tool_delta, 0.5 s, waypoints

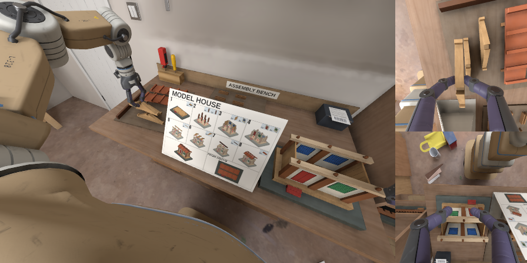R 384 262 47, 0 100 -1, -90 0 43, 34, tips 0 -25 146, 0 25 147. L -281 404 519, 0 100 0, 43 0 90, 9, tips 0 11 145, 0 -15 146. Base. Head 25 50. Camera 550, 0 77 64, 100 0 0

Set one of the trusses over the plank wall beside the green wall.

R501501500500500500501t500500500i500500500 L501499500500500500491t500475486i500539475 B505496477 E499500
